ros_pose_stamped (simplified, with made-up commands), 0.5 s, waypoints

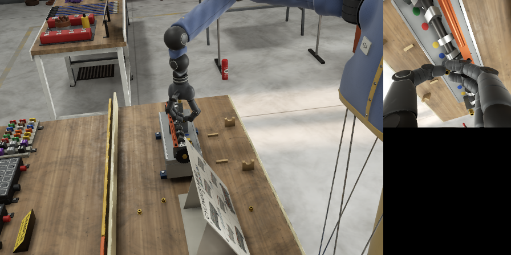R 694 -436 173, 0 -1 -100, 84 -54 0, 1, tips 0 -14 160, 15 5 157, -15 14 161. Base. Camera 873 1090 1081, -12 -84 -52, -98 17 -5
pose: {position: {x: 0.6943, y: -0.4355, z: 0.1734}, orientation: {x: 0.878, y: 0.478, z: -0.002, w: 0.003}}
gripper: {position: 0.0009}
thumb: {thumb_x: 0.0000, thumb_y: -0.0141, thumb_z: 0.1597}
index: {index_x: 0.0152, index_y: 0.0051, index_z: 0.1574}
middle: {middle_x: -0.0152, middle_y: 0.0135, middle_z: 0.1606}
base: {forward: 0.0000, left: 0.0000, turn_left: 0.000}

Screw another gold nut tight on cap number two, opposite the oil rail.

pose: {position: {x: 0.6919, y: -0.4342, z: 0.1716}, orientation: {x: 0.747, y: 0.665, z: -0.001, w: 0.004}}
gripper: {position: 0.0029}
thumb: {thumb_x: 0.0000, thumb_y: -0.0157, thumb_z: 0.1597}
index: {index_x: 0.0152, index_y: 0.0067, index_z: 0.1574}
middle: {middle_x: -0.0152, middle_y: 0.0149, middle_z: 0.1606}
base: {forward: 0.0000, left: -0.0001, turn_left: 0.000}
